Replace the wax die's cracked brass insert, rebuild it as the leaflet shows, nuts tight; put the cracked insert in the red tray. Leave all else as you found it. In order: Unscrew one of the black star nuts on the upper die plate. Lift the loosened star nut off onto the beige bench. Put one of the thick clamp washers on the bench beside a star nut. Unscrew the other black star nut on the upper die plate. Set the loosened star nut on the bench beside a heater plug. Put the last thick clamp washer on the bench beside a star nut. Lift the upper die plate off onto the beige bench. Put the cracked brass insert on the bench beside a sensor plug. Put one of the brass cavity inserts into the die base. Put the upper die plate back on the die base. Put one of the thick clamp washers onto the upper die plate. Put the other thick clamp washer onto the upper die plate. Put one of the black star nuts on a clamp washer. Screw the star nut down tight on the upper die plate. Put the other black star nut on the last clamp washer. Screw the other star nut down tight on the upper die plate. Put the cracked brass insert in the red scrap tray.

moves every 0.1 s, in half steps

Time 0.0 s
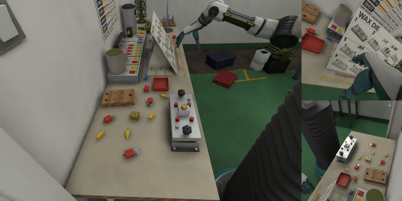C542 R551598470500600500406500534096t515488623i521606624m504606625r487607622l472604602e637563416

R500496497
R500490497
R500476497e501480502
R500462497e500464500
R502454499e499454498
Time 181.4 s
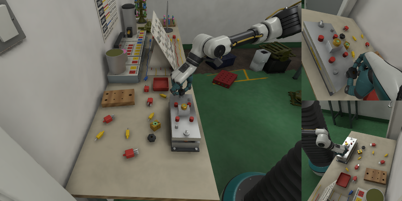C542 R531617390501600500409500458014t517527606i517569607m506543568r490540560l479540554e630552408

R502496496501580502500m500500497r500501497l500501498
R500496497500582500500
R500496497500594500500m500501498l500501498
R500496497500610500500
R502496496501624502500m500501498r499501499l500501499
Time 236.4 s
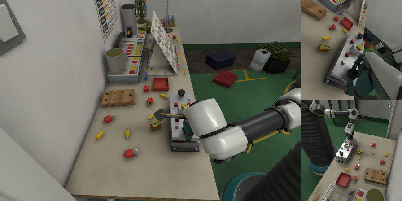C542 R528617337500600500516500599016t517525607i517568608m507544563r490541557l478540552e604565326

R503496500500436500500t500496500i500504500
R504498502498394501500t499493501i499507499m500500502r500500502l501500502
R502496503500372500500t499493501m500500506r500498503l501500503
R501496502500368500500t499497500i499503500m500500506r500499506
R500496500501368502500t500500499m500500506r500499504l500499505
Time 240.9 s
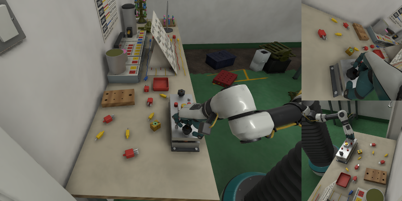C542 R529618338502600500421501561025t516519606i516575608m507543570r490541561l478540556e625577334

R499496498500374503500r500500504l500500503
R499494498498376501500r500500502l500500502
R498494497498378501500r500500502
R498494497497382502500i500499500m500500501r500499503l501499502
R499496496497382502500t501504500i501495500
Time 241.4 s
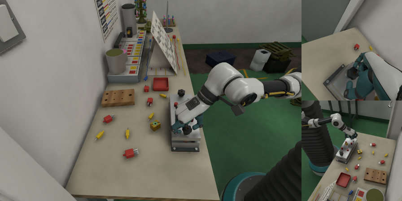C542 R528618338501600501406501466025t516519606i516574607m507543574r490540565l478539559e629579356

R499494496497382500500l501500501
R499494496497382500500i501495500
R499494496497380500500t500502500i500495500
R499494496496400501500i499500500
R500494497497476500500t500503500
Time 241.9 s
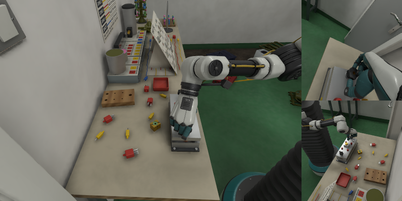C542 R527618337500600501468501405018t517523606i517569608m507543574r490540566l479539560e612570368

R504496499497558500500t500501500i500499499
R507496499500606500500t500502499i501495498m500500499r500500499l500500499
R507494499498616501500t500505498i501492497m500500497r500500497l500500497
R502496499501618502500t501508497i502490496l501500497
R500496500501618502500t501507498m500500497r500500497
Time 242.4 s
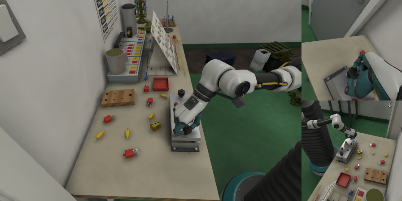C542 R528618338501600500408501461015t517526605i517568607m507543571r490540564l479539557e626577362

R503496500501618502500t501507498i502490496m500500497r500500497l501501497
R503496500501620502500i501490497m500500497
R503496500501622502500m500500497r500500497
R504496499503626500500m500500497r500501497l500500498
R503496498503624500500
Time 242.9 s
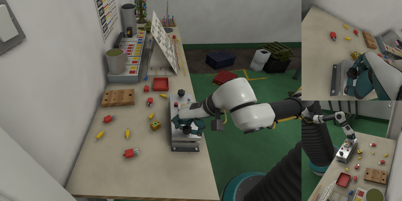C542 R528618338501600499418501558015t518526606i517567608m507543567r490541559l479540554e628579339

R503496498503630500500m500500497r500501497l500500498
R503496498503630500500
R503496498503632500500
R503496498502624499500t500506498i501493497m500501499r500501499l500501499
R503494500500580500500t500502499i500497499m500501500r500501500l500501500
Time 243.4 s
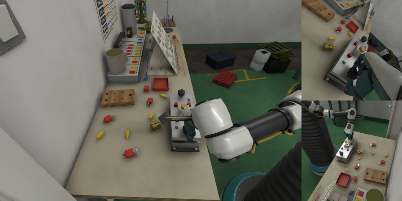C542 R528618337500600500510500599015t517526606i517568608m507544564r490542557l478541552e607567326

R503494500500522500500t500499500i500501500m500500501r500500501l500500501
R503496500500458500500t500496500i500503500
R503498500500408500500t500494501i500505499
R504498502500378500500t499494500i499506500m500500504r500500502l501499502
R501496502498370501500t499497500i499504500m500500506l501499504
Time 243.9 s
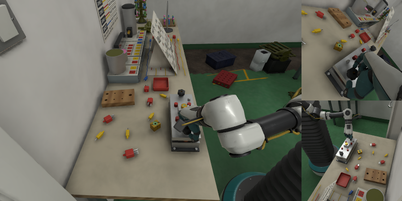C542 R529618338501600500458501591024t517519607i517574608m507543567r490541559l479540554e616573329

R498496501500368503500m500500506r500499506l500499503
R498496501500368503500m500500505
R499496498500372503500r500499505l500500502
R499494498500376503500r500500502
R499494496500380503500m499500501r500500502
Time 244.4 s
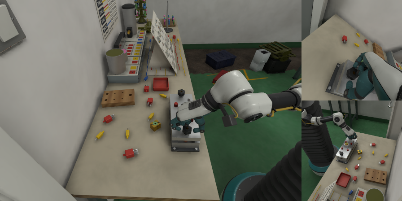C542 R528618338501600501400501508025t516519606i516575608m507543573r490540565l478539557e630580346

R500494497498380501500r500500501l500500502
R499494496497380502500t501505500i501495500
R499494496496380501500m500500501
R499494496497382500500t500504500i500495500
R499494496497382500500i500495500
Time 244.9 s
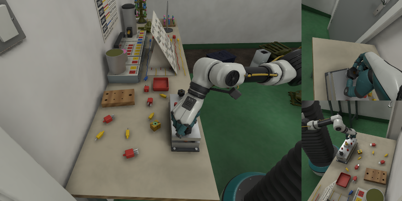C542 R528618338501600501437502422018t517524606i517570608m506543574r490540566l478539559e621575367

R501494494496384501500i500500499
R501494494496418501500t500502500i500501500
R502494496497460502500t501503500
R503494498498490501500t500502499i500496499m500500499r500500499
Rt500505498i501492497m500500497r500500497l501501498
